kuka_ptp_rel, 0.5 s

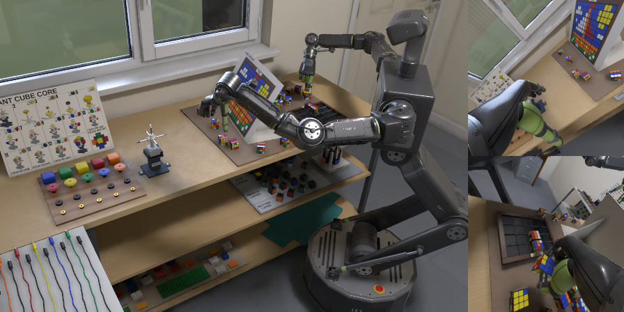R joints 88 81 -95 78 128 -87 -99, 383 -462 107, 1 0 -100, -4 100 -1, 18, tips 17 23 107, 17 68 108, 6 45 63, -10 43 56, -22 41 51. L joints 86 29 -44 47 77 -88 -35, 652 253 271, 0 -1 -100, -67 74 -1, 96, tips 15 12 123, 21 -106 124, 4 -106 125, -13 -107 122, -28 -104 102. Torso joints 346. Base. Camera 289 1567 1086, 18 -80 -58, -97 -24 3

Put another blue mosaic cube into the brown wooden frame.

R: PTP_REL {A1 -2.43, A2 -3.19, A3 1.37, A4 10.22, A5 -6.30, A6 -11.76, A7 -18.61}
R: GRIP(3.4)
